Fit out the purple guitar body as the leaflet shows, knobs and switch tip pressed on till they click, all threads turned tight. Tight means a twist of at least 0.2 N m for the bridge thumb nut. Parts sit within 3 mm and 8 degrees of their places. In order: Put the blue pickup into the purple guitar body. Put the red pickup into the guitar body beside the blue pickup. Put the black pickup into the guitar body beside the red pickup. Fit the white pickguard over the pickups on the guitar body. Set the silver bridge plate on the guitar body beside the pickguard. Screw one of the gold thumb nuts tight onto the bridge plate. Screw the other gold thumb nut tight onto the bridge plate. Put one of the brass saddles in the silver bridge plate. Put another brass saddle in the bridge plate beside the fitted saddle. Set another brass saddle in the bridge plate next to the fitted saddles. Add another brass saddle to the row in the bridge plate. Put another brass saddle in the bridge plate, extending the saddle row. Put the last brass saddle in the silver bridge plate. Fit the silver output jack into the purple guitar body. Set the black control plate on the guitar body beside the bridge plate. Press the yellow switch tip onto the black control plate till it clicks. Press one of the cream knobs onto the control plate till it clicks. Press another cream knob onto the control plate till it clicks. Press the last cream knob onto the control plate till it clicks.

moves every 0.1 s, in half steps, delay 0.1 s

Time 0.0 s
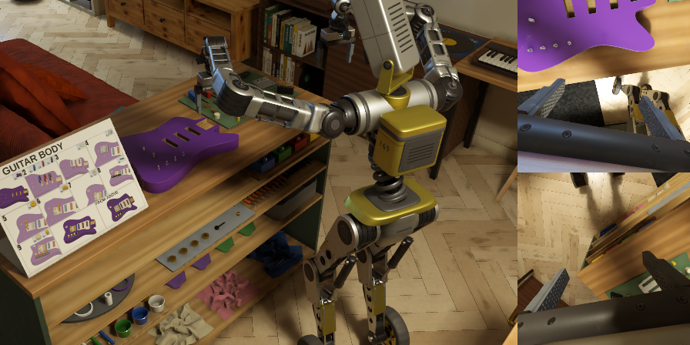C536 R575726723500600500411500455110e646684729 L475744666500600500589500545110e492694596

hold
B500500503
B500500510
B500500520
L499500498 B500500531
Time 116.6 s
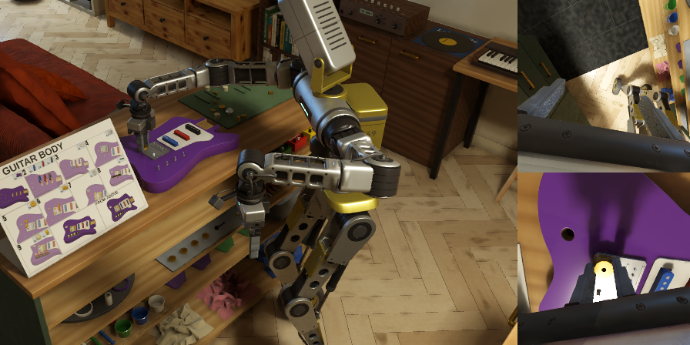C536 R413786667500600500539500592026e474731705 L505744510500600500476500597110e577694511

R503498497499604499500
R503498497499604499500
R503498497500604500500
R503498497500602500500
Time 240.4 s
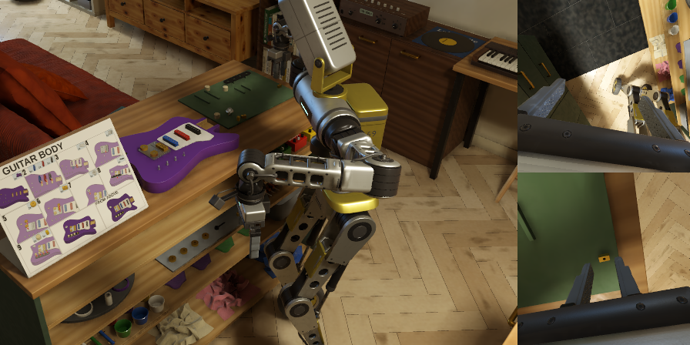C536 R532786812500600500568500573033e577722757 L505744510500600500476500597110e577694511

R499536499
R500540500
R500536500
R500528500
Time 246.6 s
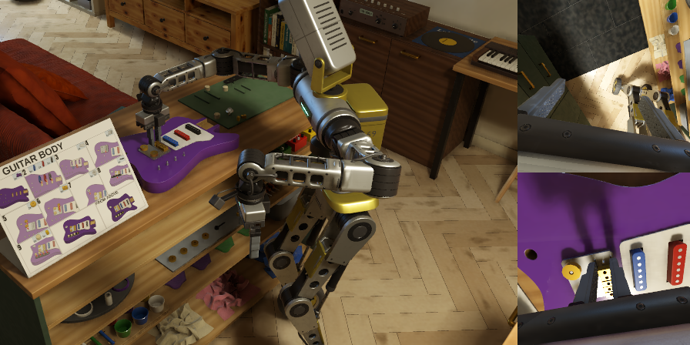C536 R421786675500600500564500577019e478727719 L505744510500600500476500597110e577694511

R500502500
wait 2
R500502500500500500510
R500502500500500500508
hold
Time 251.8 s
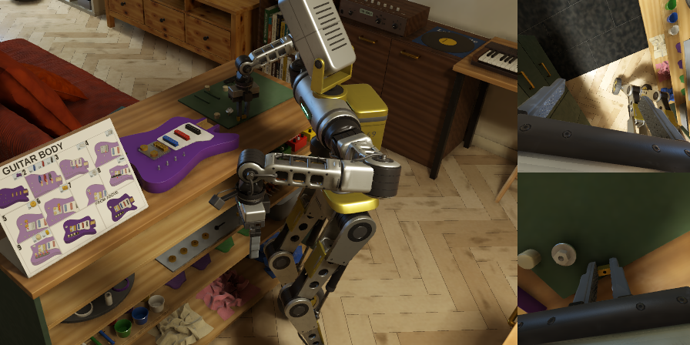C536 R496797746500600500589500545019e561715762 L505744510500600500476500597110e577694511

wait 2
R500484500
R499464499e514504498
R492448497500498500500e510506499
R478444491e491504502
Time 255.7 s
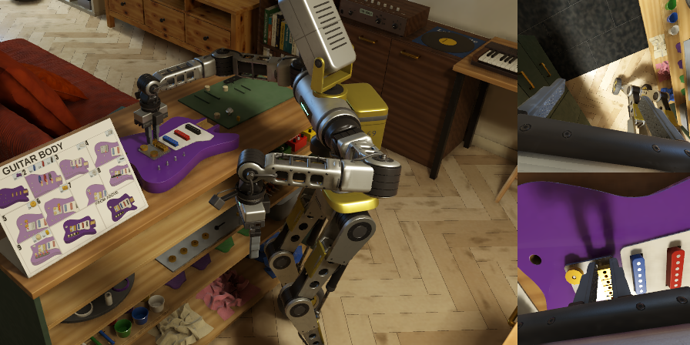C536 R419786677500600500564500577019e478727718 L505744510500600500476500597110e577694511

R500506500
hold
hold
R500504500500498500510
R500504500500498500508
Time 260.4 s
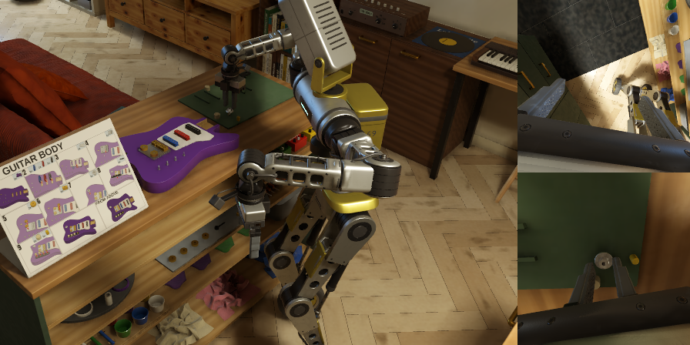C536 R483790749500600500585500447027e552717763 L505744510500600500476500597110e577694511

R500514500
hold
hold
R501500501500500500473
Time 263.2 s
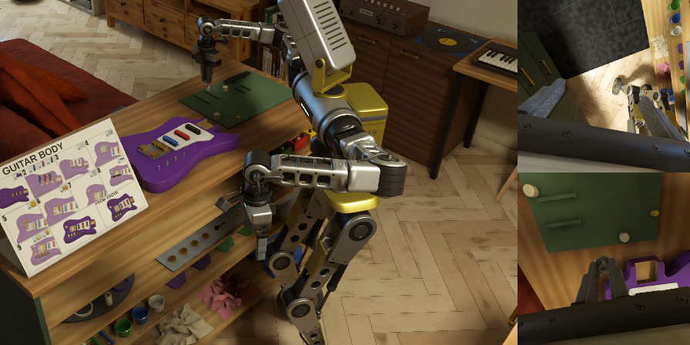C536 R459763750500600500580500440015e530719761 L510744508500600500472500596110e582694512

R499500498 L502500499 B500500559
R499500498 L502500499 B500500566
B500500571
L502500499 B500500574
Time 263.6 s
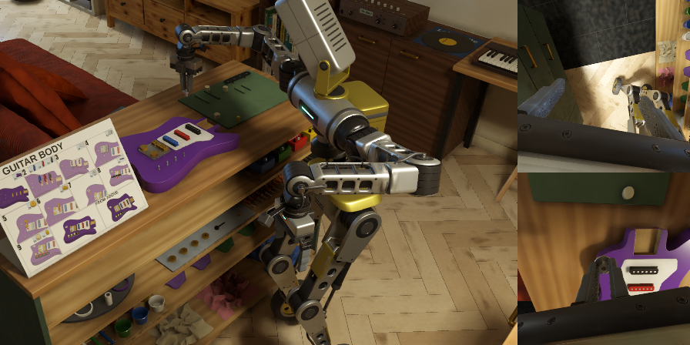C536 R441763728500600500589500455015e509719752 L534744499500600500456500590110e604694515

B500500574
B500500571
R500500500 B500500566
B500500559
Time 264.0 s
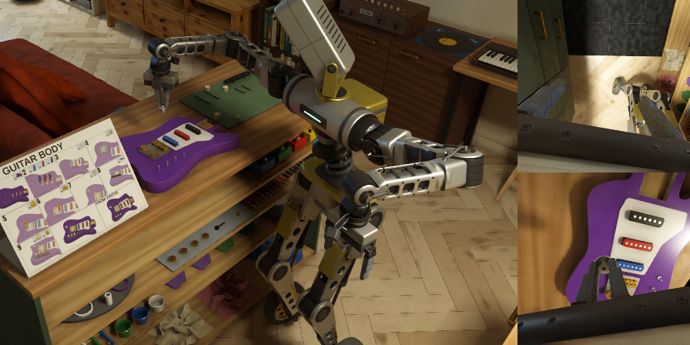C536 R424763696500600500597500476015e485719734 L566744494500600500437500578110e631694526

B500500549
L498500500 B500500538
R500500502 B500500526
L498500500 B500500514
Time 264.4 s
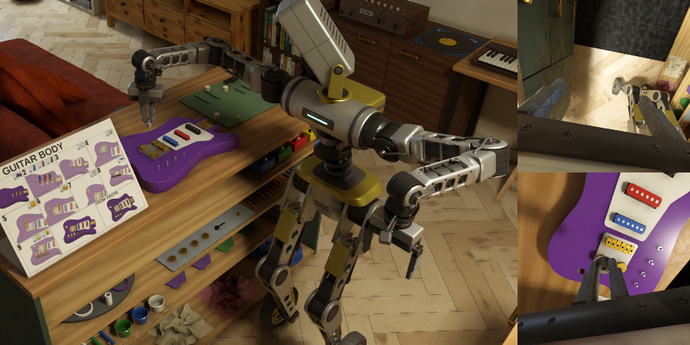C536 R417763673500600500600500492015e470719720 L588744495500600500426500567110e648694536

R501500504 L496500501
hold
hold
hold
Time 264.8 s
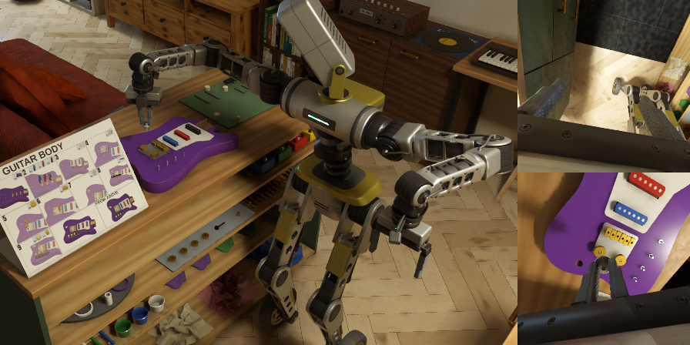C536 R416763669500600500600500494015e469719718 L591744495500600500424500565110e650694538

R498502498
R487510495500502500500
R475518491500506500500
R460530483500508500500
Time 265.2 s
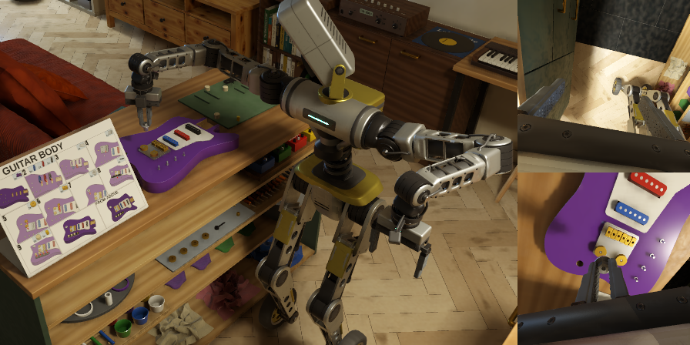C536 R415764669500600500600500493015e468719717 L591744495500600500424500565110e649694538

R449542478500510500500
R443546475500510500500
R445544476500510500500
R455534481500508502500
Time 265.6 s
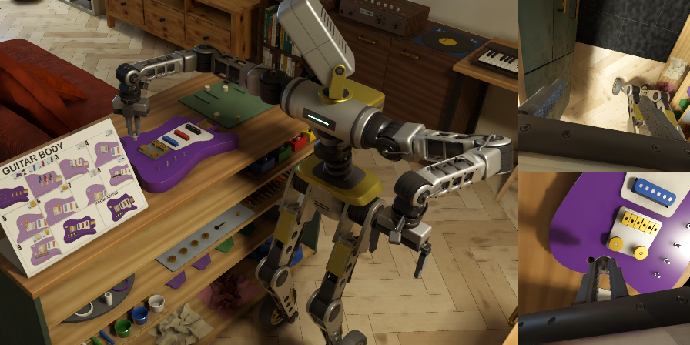C536 R404772665501600500599499486015e461721709 L591744495500600500424500565110e650694538

R468522488500506502500
R483512494
hold
hold
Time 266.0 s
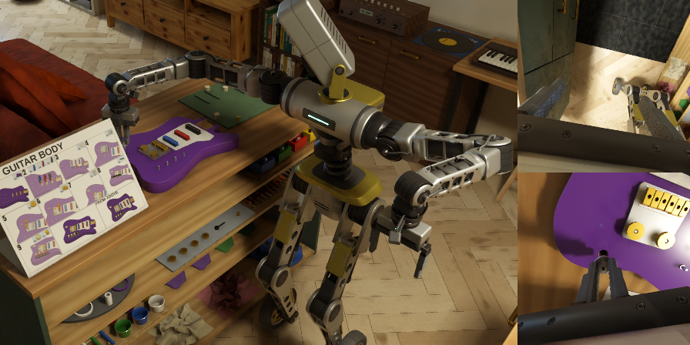C536 R397778662500600500598500482015e457722702 L591744495500600500424500565110e650694538

hold
hold
hold
R500498500
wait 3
R500518500
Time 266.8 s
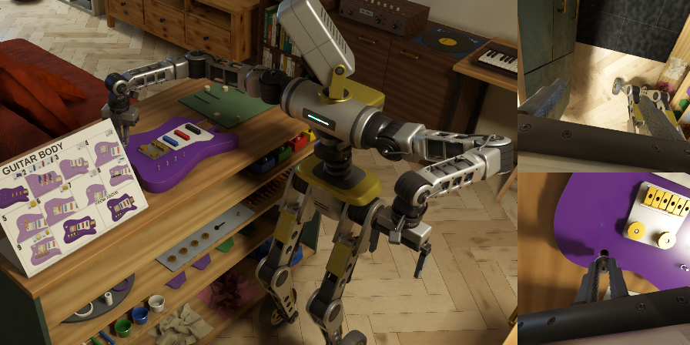C536 R397778662500600500598500482015e457722702 L591744495500600500424500565110e650694538

R502534500
R502530500
R500520502
R500516502
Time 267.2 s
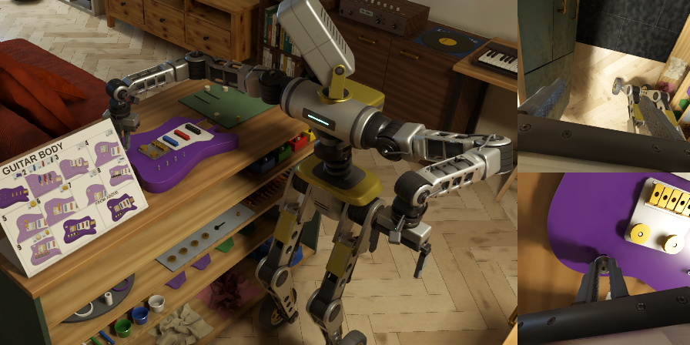C536 R397783662500600500598500482015e457723702 L591744495500600500424500565110e650694538

R500518500
R500518498
R500516500
R500510500
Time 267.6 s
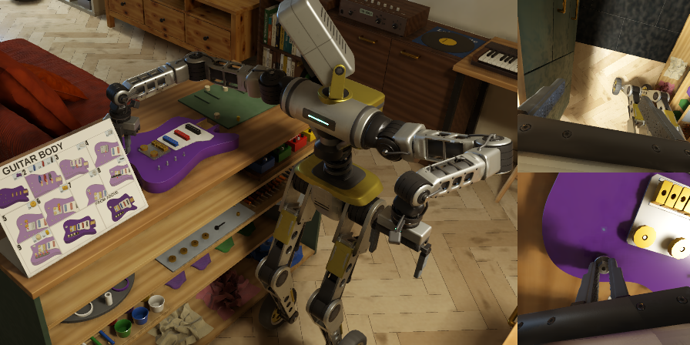C536 R397787662500600500598500482015e457724702 L591744495500600500424500565110e650694538

hold
hold
R500502500502500500510
R500502500502500500508
hold
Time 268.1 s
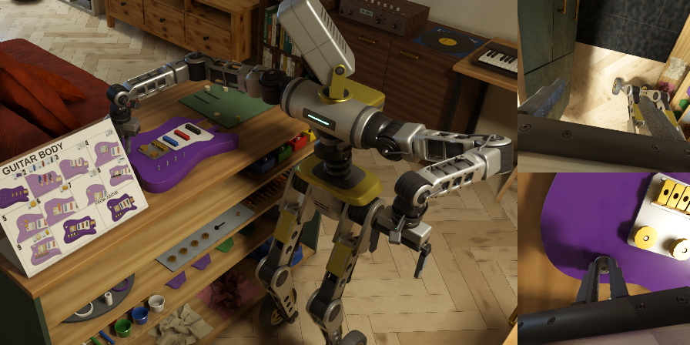C536 R397788662500600500598500482017e457724701 L591744495500600500424500565110e650694538

hold
hold
hold
R500484500
R500466502500500500503
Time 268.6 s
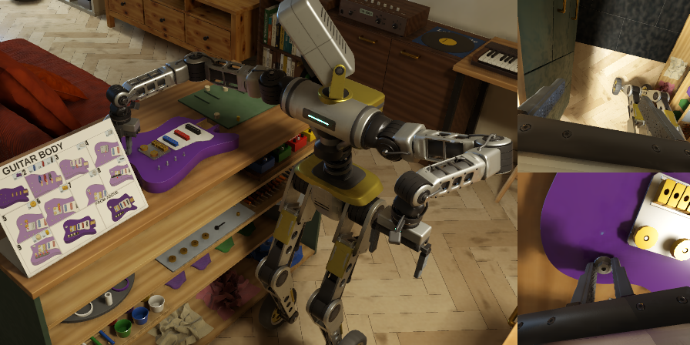C536 R397788662500600501598500482023e457724701 L591744495500600500424500565110e650694538

R503450508498496500500
R508444517498490500503
R516456534500480500500
R524472549500470500505
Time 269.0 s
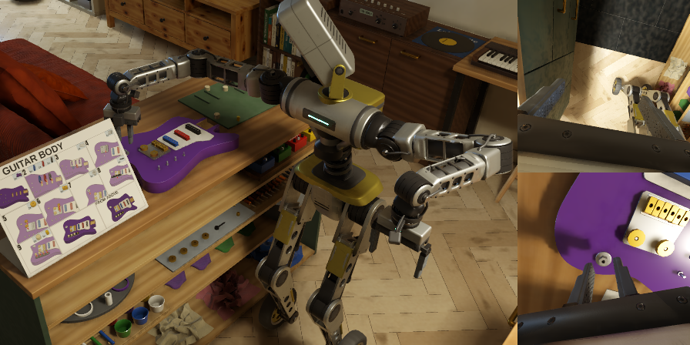C536 R399777664500600500599500487029e458722704 L591744495500600500424500565110e649694538

R527480557500466498500
R527480557500464498504
R527482557500464500500
R527484559500464500503
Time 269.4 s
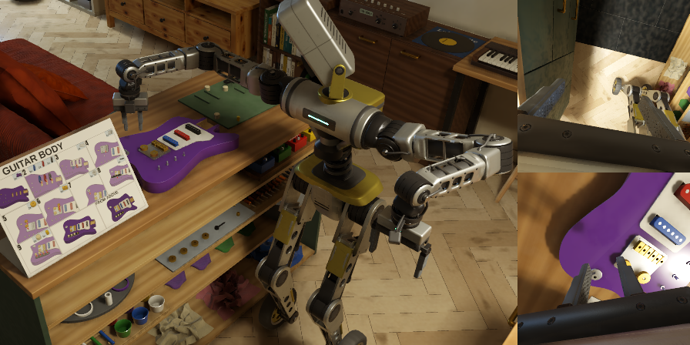C536 R404772677500600500599500514038e465719713 L591744495500600500424500565110e650694538

R527488559500464500500e537496538
R529492559500466500500
R529494559500466500500
R529494559502464500504
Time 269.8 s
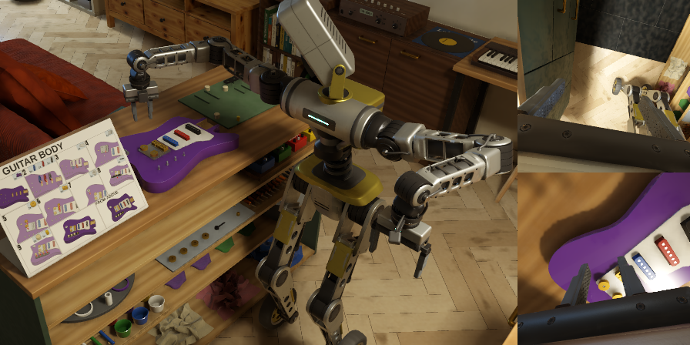C536 R411770690500600500592500540041e474718722 L591744495500600500424500565110e649694538

R527494559502464500500
R527494559500464498500
R527498561500464498500e539502524
R527500561500466500500
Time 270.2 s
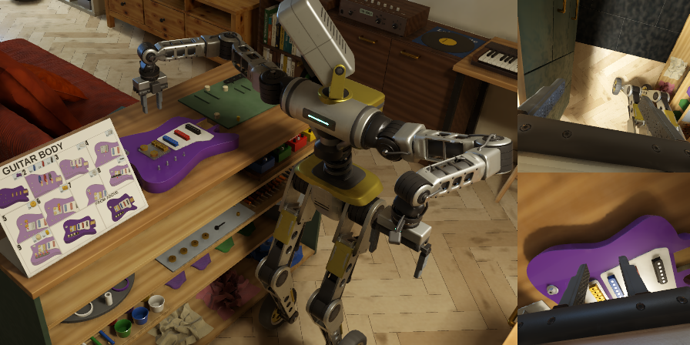C536 R417768703500600500577500563045e483716728 L591744495500600500424500565110e649694538

R527498559500466500500
R529498559500466500500
R527500553500468500500
R522500548500470500500
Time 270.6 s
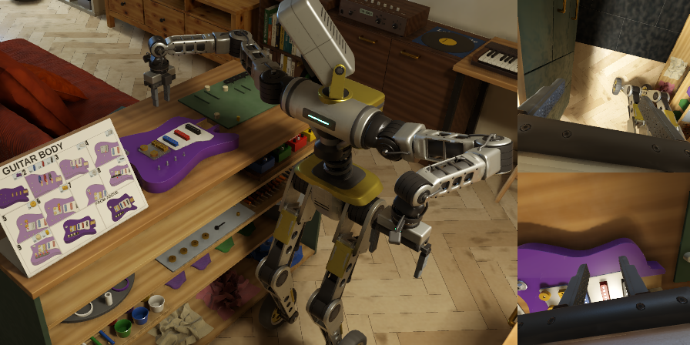C536 R423768717500600500559500581045e492715733 L591744495500600500424500565110e650694538

R516500536500478500500
R511500525500486500500
R506500513500492500500
hold
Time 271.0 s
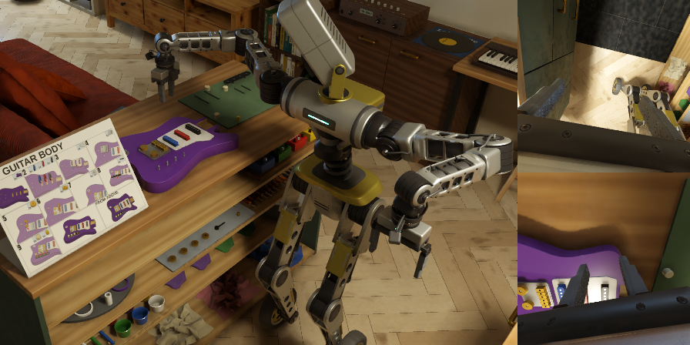C536 R426768724500600500546500589045e497715735 L591744495500600500424500565110e650694538

hold
hold
B497500500
B487500501
B473500502
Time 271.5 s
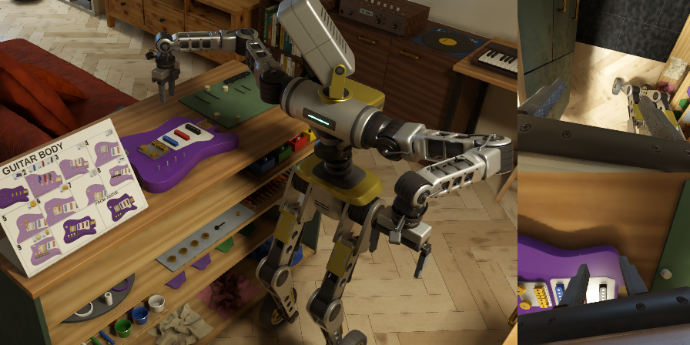C536 R427768724500600500545500589045e498715735 L592744496500600500424500565110e650694538

B460500503
B450500504
B443500505
B440500505
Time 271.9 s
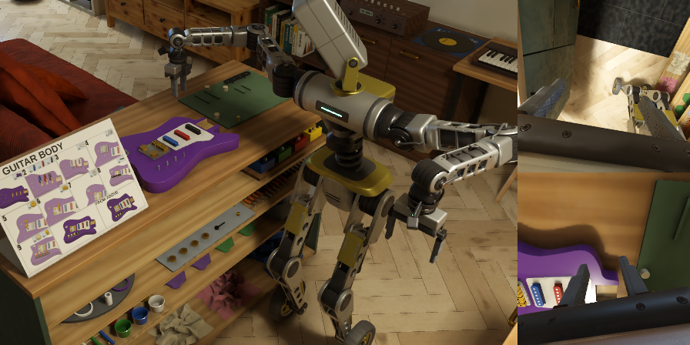C536 R438768737500600500544500590045e507715747 L606744510500600500423500564110e661694551

B442499505
B447499505
B455500504
B466500503
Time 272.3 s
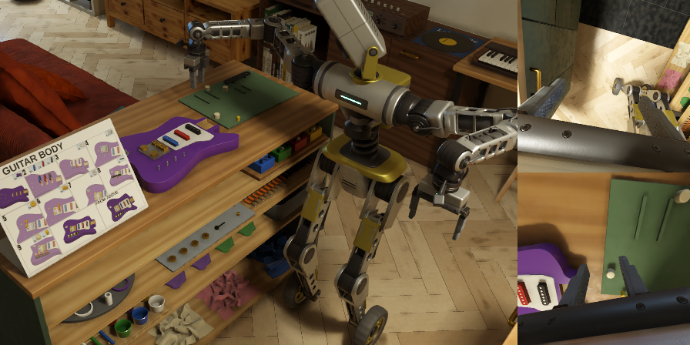C536 R453768754500600500543500590045e522715765 L624744530500600500422500563110e679694572

B479500501
hold
B500500494
B502500489
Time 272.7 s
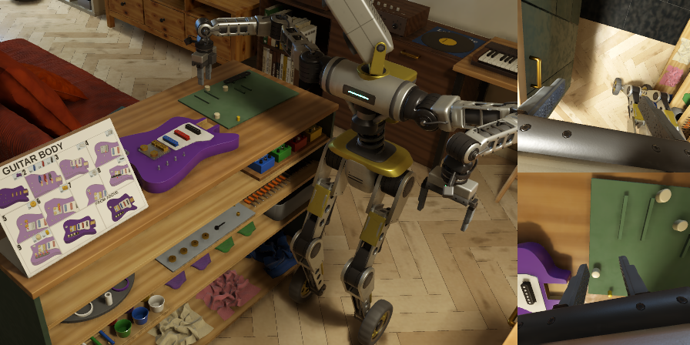C536 R458768760500600500543500590045e528715773 L629744536500600500422500563110e686694581

B501500490
hold
hold
hold
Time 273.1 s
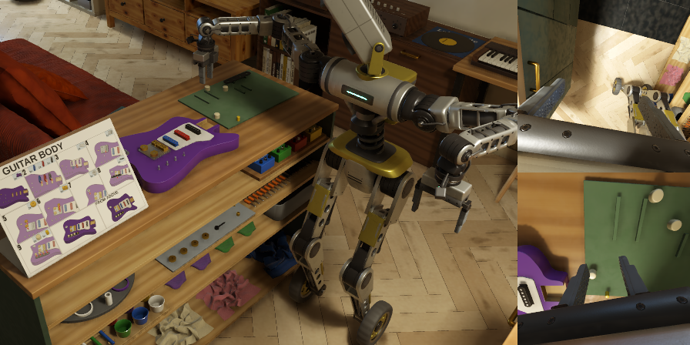C536 R459768763500600500545500589045e530715774 L625744535500600500424500565110e683694578

hold
hold
hold
R505502509500494500500
R510506521500488500500
